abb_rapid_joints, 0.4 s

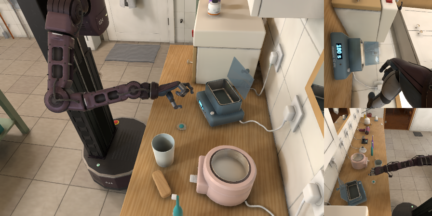R joints -9 42 -8 114 3 -17 -8, 503 -261 158, 80 -27 -54, 55 69 47, 37, tips 13 5 95, 13 74 96, 5 36 62, -9 34 55, -18 33 50. Torso joints 741. Camera 560 -892 753, -17 69 -71, 98 18 -6
MoveAbsJ [-8.8,41.9,-7.6,114.4,2.6,-16.7,-7.9], vmax, fine, tool0;
g_MoveTo 37.4;
Set_thumb [12.9,5.1,95.2];
Set_index [13.0,73.8,95.6];
Set_middle [5.1,36.4,61.9];
Set_ring [-8.6,33.8,55.4];
Set_little [-17.6,33.2,49.7];
Set_torso [741.2];

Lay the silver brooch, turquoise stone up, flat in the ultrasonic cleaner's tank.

MoveAbsJ [-14.4,23.6,3.5,120.7,3.8,-26.1,-3.0], vmax, fine, tool0;
g_MoveTo 37.1;
Set_thumb [13.0,5.6,95.9];
Set_middle [5.1,36.4,62.7];
Set_ring [-8.8,33.9,55.3];
Set_little [-17.3,33.2,49.6];
